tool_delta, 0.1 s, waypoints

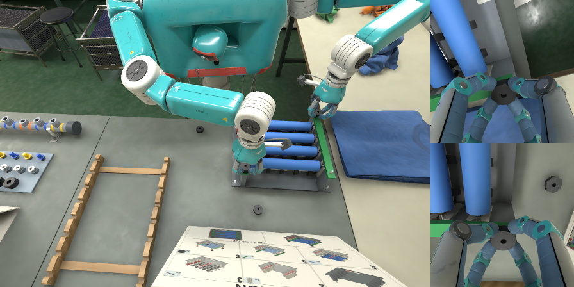R 70 541 292, 0 100 0, -73 0 -68, 20, tips 0 -15 121, 18 0 123, 0 18 123, -17 0 122. L 325 541 485, -1 100 -1, -39 0 92, 19, tips 0 18 123, 18 0 123, 0 -15 122, -17 0 123. Base. Camera 1417, -3 83 56, 100 3 0

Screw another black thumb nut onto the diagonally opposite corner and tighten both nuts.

R500501499500500585486t500519488i467500477m500468478r531500478 L500502499500499581486t500476485i468500477m500529478r531500479 B500500500
